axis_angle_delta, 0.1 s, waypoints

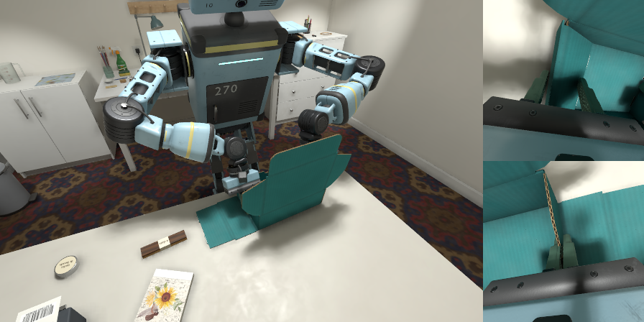R 515 -125 820, 49 4 -87, 7 -100 0, 3. L 495 98 853, 23 -12 -97, 5 -99 14, 50. Base. Camera 954 -303 1391, -74 27 -62, 36 93 -2

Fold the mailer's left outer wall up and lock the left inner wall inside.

right position: 0.0 0.0 -1.2; rotation: -0.41 0.21 -0.89 0.4; gripper: 0.0
left position: 0.6 1.4 -1.5; rotation: 0.47 -0.88 0.06 21.0; gripper: 5.0
base: 0.0 0.0 0.0
